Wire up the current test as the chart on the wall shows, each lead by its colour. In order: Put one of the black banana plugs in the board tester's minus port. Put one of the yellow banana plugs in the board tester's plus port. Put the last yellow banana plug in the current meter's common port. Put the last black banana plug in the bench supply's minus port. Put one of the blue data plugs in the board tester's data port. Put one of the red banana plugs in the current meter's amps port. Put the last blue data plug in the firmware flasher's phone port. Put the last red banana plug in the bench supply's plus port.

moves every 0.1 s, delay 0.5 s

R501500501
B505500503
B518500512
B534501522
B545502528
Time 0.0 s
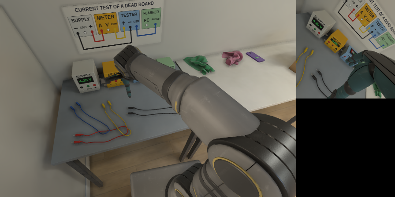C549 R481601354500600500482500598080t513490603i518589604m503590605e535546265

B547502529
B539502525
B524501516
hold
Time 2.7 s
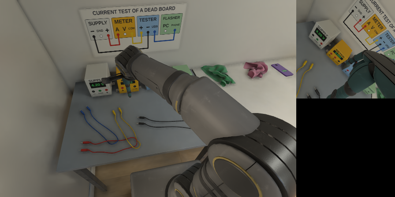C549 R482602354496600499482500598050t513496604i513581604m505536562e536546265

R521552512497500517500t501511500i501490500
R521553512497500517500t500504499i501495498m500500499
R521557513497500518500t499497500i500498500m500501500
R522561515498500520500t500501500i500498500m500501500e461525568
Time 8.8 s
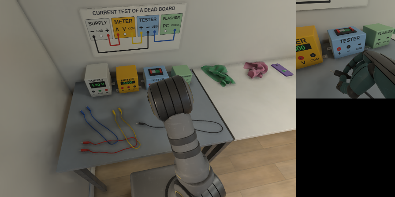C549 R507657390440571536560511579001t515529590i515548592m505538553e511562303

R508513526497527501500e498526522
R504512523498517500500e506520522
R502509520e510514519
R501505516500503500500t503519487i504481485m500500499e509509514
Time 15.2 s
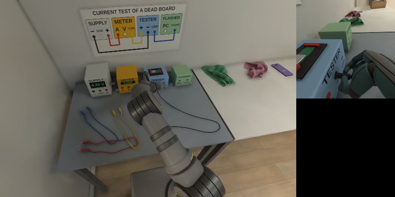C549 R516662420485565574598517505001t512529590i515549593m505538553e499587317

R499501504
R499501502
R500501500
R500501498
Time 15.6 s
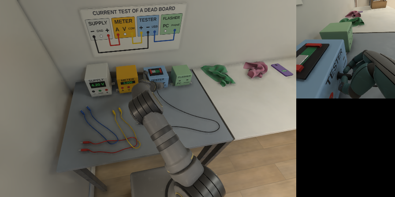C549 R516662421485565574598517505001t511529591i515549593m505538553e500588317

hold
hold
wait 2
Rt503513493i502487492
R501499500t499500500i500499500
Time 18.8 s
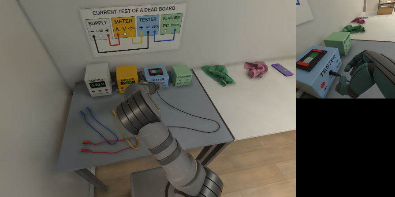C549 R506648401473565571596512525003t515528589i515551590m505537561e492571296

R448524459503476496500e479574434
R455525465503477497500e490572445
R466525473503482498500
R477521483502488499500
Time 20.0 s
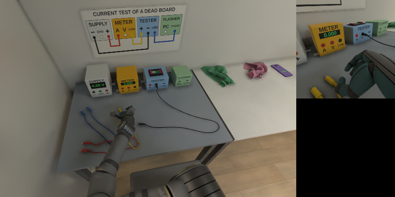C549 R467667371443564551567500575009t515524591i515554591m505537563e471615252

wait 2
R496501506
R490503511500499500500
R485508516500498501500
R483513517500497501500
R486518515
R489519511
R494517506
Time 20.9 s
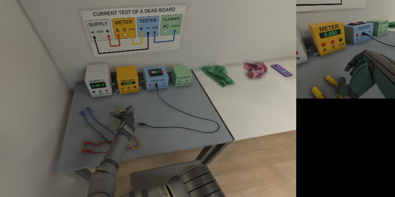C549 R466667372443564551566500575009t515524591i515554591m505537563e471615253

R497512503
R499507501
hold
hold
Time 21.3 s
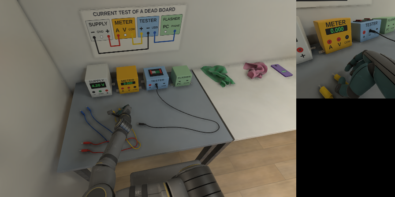C549 R461673377441564549565500576009t515524591i515554591m505537563e470619258

Rt500503500i500498500
Rt500505500i501496500
Ri501496500
Ri501495500
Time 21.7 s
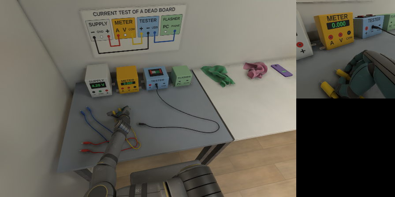C549 R460676377441564549564500577009t515524591i515554591m505537563e470621259

Rt500497500i500499500
R501500501t500499499i500498499m500500499
Rt500503498i500497498m500500497
Rt501506498i501495498
Rt500504499i500497499m500500497
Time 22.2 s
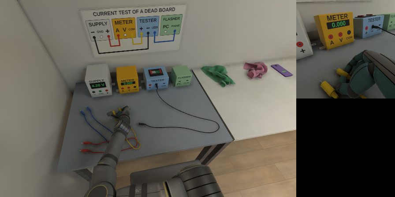C549 R460676377441564549564500577004t515528591i515551591m505537563e470621259

Rt500504498i500496498m500500497
hold
Rt500505498i501495498m500500497
hold
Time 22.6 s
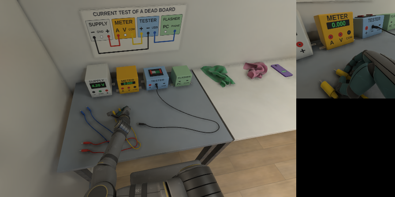C549 R460676377441564549564500576003t515527590i515549591m505537561e470621259

Rt500503499i500496498m500500498
Rt500502500i500497499m500500498
Rt501505498i501495497
Rt501509496i502491495
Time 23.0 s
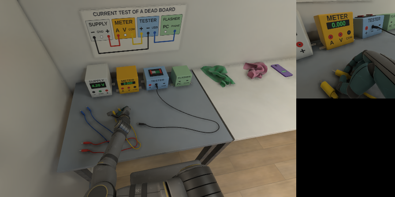C549 R460676377441564549564500576002t515528590i515549591m505537558e470621260

R501497500t501510495i502490494m500501499
R501492500t501511495m500501499
R503482502500501500500i502489494
R506471504500503499500m500500499
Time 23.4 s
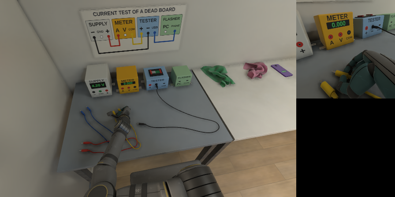C549 R460676377441564549564500576002t515528590i515548591m505537555e470621260

R516463511500507497500
R529461519500513495500
R544466527500518493500
R555473532501521493500
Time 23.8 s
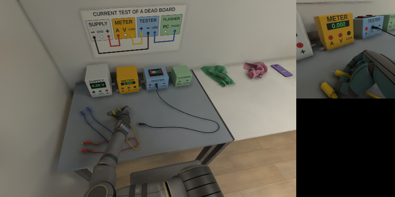C549 R460674377441564549565500576002t515529590i515548591m505538554e470619259

R561483534500522492500
R565491535500522492500e523460557
R564498535499522492500e526473559
R563505536498523492500e527487559
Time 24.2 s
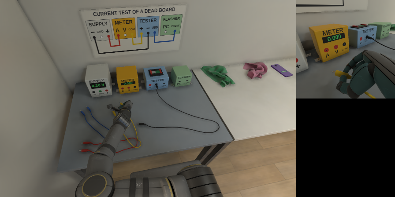C549 R468662383451567556573497568002t515529590i515548592m505538553e470602266

R555510535497522493500e527497557
R545514534497520494500e525508553
R531515531498516496500e520515543
R519514526498510497500
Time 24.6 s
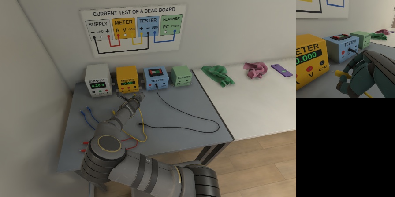C549 R489658394472570566587490548002t515529590i515548592m505538553e477586284

R509510521
R503506515
R501503510
hold
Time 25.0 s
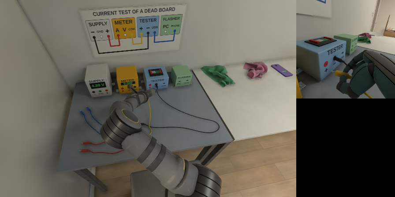C549 R504661404491573568594484529002t515529590i515548592m505538553e483586298

hold
hold
hold
R500499500503499501500
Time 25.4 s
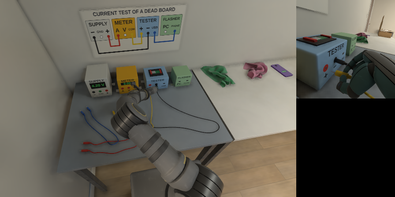C549 R507665411497574567596483523002t515529590i515548592m505538553e488591308

R500499501506499501500
R499498501508498502500
R499498501509498502500
R500498501
R500499502
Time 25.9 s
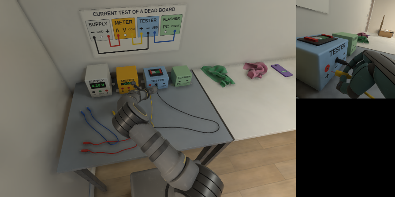C549 R507665412497574568596483523002t515529590i515548592m505538553e488592308

R500499503502500500500
R500500503
R500500504
R500500505
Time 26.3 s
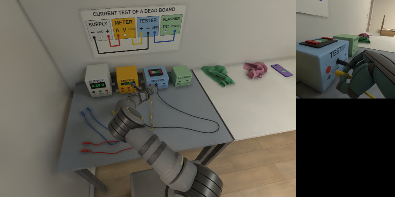C549 R507665412494567574596483524002t515529590i515548592m505538553e485595305

R500500505
R500499505
hold
Rt501510496i502489493
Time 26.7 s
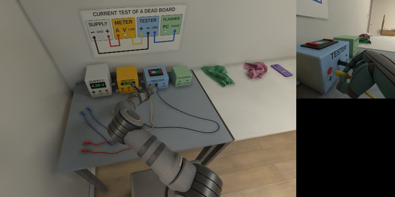C549 R506664413494566575596482523002t515529590i515548592m505538553e484596306

Rt502511495i503488492
Rt502514494i502486490
Rt503516492i502484488
R501500501t502514493i503486490
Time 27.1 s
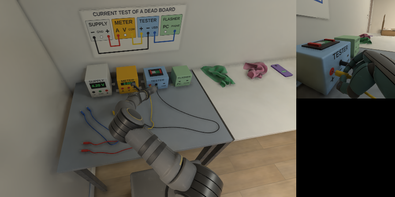C549 R506664415494566575596482523002t514529590i515548592m505538553e485596307

Rt502513494i503487491m500500499
R501500502t502511494i503488492
R500500504t502514493i503486490
R500500505t503516491i504484488
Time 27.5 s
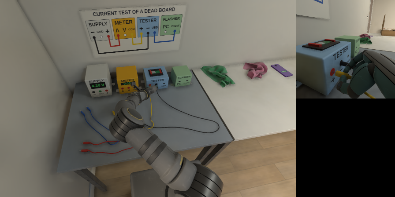C549 R506664415494566575596482523002t514529591i515548592m505538553e485596307

R500500507t503518489i504482486m500500501
R499500509t504520488i505481485
R498500510t504522486i505479483
R498499510
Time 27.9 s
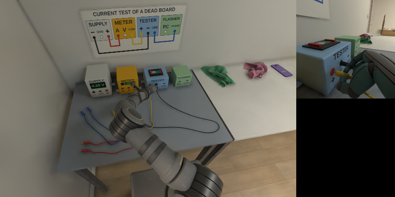C549 R506664415494566575596482523002t514529591i515548592m505538552e485596307

R498499511
R498499512
R498499511
R498499510
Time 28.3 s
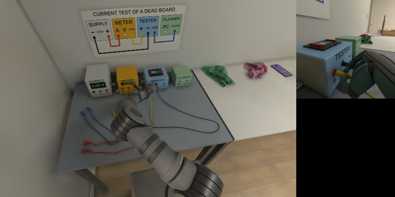C549 R506665417494566575596482523001t514529590i515548591m505538553e486597309

hold
Rt506522485i505479484
hold
hold
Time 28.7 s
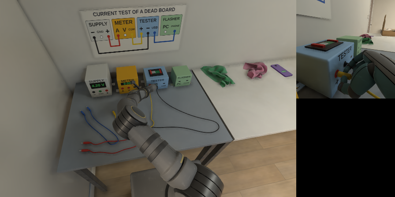C549 R506664419494566575596482523001t512529590i515548592m505538553e488598311

hold
hold
hold
Rt505517490i504483488
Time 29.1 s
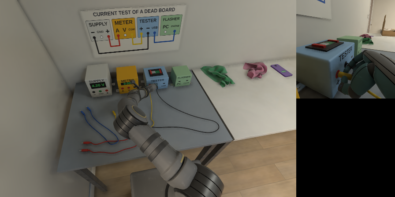C549 R505664419494566575596482523001t511529590i515549592m505538553e488598311

R500499503t501506497i501493497
Rt500499500i500501500
R500499502t500499500
R500500500t501498500i500502500
R501500498t500497500i499503500
R501500497499501500500t500494501i499507500m500500501
R501500496499502500500t501493501i499507500m500499505
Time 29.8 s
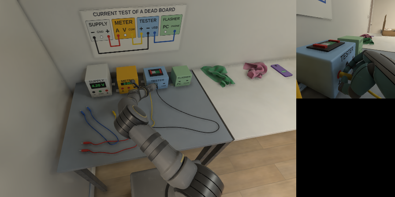C549 R505664419494566575596482523001t511529590i515549592m505538553e488598311

R501500495499504500500t502496500m500500505
R502500494499504501500t502498500i500502499m500500505
R502500494499504501500t502500500m500500505
R502501494499504500500
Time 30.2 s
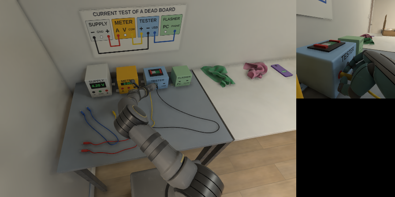C549 R505664419494566575596482523005t511526590i515551592m505538553e488598310

R501501496500503500500
Rm500500502
hold
hold
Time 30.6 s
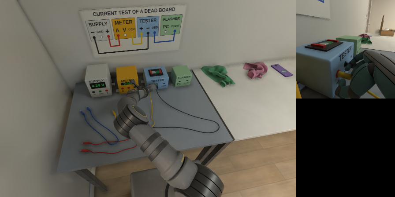C549 R505664418496567575596482520013t513521590i514557592m505537558e488597310

R501501500502500501500t500501500
R502502500504499501500t500503500i500498500e493508495
R501502500504499501500t500505500i500496500
R501502501i500496500
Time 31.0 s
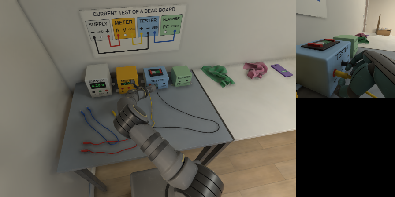C549 R506665416499567574597483517013t514522590i514557591m505537562e488596310

Ri500495500
Ri500495500
Rt500501500
Rt500502500i500495500
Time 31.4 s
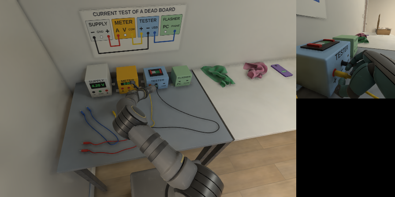C549 R506665416498565576597483517011t514523590i514556591m505537562e487597310

Ri501495500
Rt500503500i500497500
Rt500500499i500499499
Rt501503498i501496497m500500499
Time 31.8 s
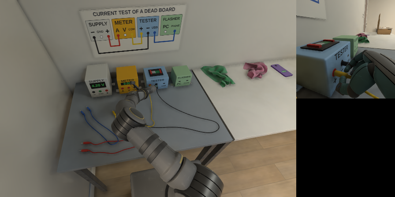C549 R506665416498564577597483517004t514527590i515550591m505537562e486598309

Rt501505497i501493496m500500497
Rt501507497
Ri502492496m500500497
Rm500500497
hold
Rm500500497
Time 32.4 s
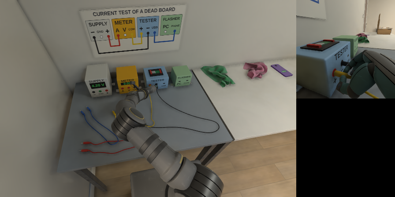C549 R506665416498564577597483517002t515528590i515548591m506537561e486598309

hold
R500500501
Rt500507497i500492496m500500498
hold
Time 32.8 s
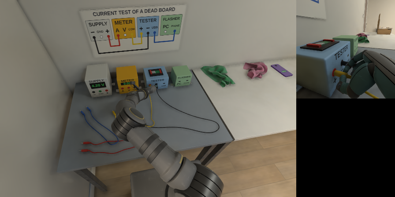C549 R506665416498564577597483517002t515528590i517548591m506537556e486599309

Rt501513493i501487492
Rt503520487i504481486
Rt504522486i505479484m500501500
Rt503523485
Ri505478483
Rm500500499
hold
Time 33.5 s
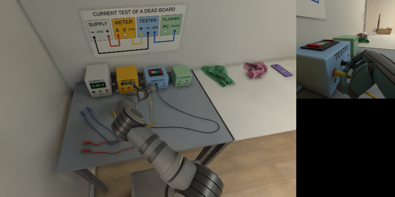C549 R506665416498564577597483517001t515528590i516548592m506537553e486598309

hold
R501501501500498500500
R501501501500497500500
R502501501500495500500
R502501501500495500500
hold
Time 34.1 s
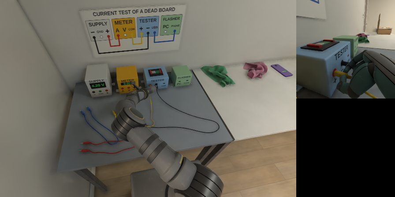C549 R506665416498564577597483517001t514529591i515548592m506538553e486598309

hold
hold
hold
R501501501500498500500
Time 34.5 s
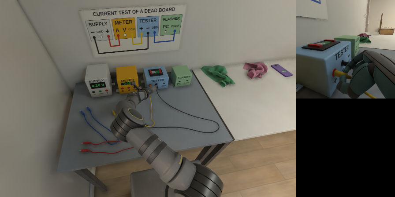C549 R506665416495564577596483521001t515529591i515548592m506538552e486598308

R502501501500496500500
R502501501500495500500
R502501501501495500500
R502501501501496500500
hold
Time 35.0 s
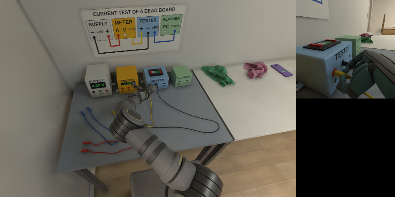C549 R506665416493564577596483523001t515528591i515548592m506538552e485598307

hold
hold
hold
R502501501500498500500
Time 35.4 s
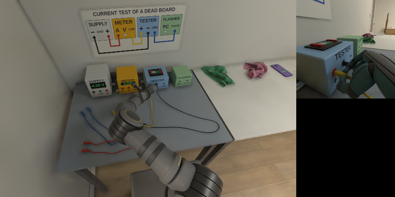C549 R506665416489563577595483527001t515528591i515547592m506538552e484599306

R502501502501497500500
R502501503501496500500
R501501504502497500500
R501501506501498500500
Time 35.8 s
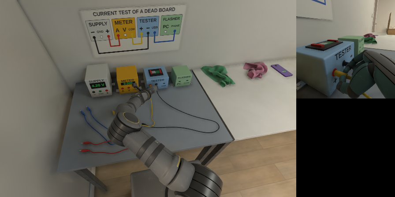C549 R506665416488563577594483529001t515528591i515547592m506538552e483600306

R500501508
R499501510
R499501511
R499500511
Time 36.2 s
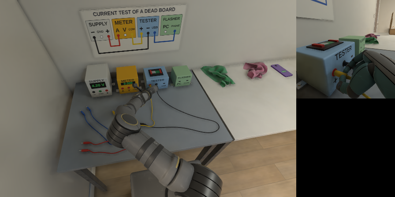C549 R507665417486562577593482531002t515528591i515547592m506538552e482602305

R499500512
hold
hold
hold
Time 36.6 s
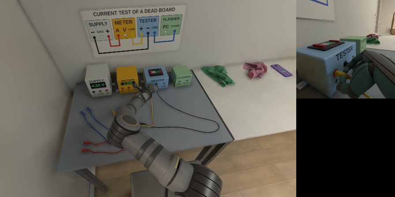C549 R506665418485562577593482532002t515528591i515547592m506538552e482602306

R500501507
R500501505
R500501503
R501501501
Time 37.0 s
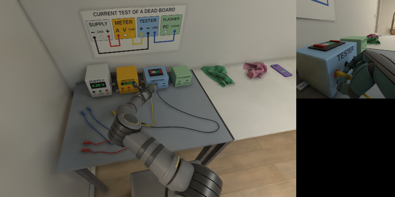C549 R506665419485562577593482532002t513527590i515547591m506538552e483602307

R501501500
R502501499
R502501499
R502501499
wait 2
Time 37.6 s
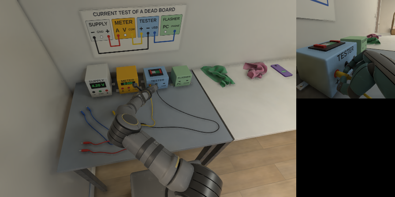C549 R506665418485561578593482532002t513527590i515547592m506538552e482602305

R501500499t503519489i504483488
Rt501507497i501493497
R501499500t500499500i500501500
R500498500t500498500
R500498501t500497500i500502499
R500496501t500497500i500503500
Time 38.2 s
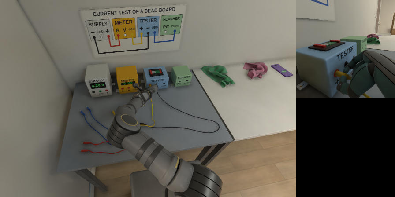C549 R506664417485561577593482532002t514528591i515547592m506538552e482602305

R501492500t500495500i499507500m500500502
R502486497i499508500m500499505
R503479489t500498500i499506499m500498506
R505473481m500499506e490482477
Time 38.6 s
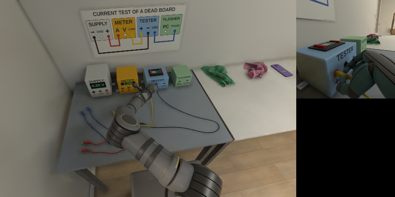C549 R506664417485562577593482532004t514526591i515548592m506538552e482601305

R506471475m500500505
R506474474
R504482481
Rm500500501
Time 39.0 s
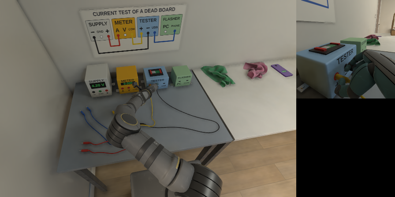C549 R506661417485562577593482532012t514522591i514555592m506537556e482600304

hold
hold
R501500500
hold
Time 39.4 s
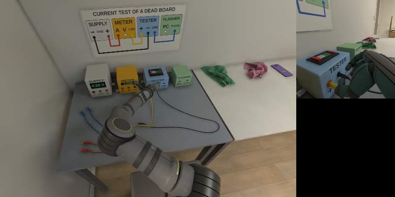C549 R508653409485561577593482532012t514522591i514557591m506536561e479594296

R497498497500499501500
R490496491500498502500
R479494482499496503500
R468495471498494504500
R458499463498493505500
R453504458498492505500
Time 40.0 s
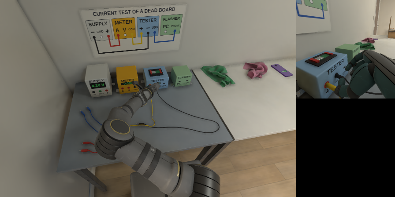C549 R508651408485562577593482532012t514522591i514557591m506536562e478592293

R451509456498493504500
R450512456497493504500e497492463
R450515456497493504500e499493467
R450517457497493504500e500495470
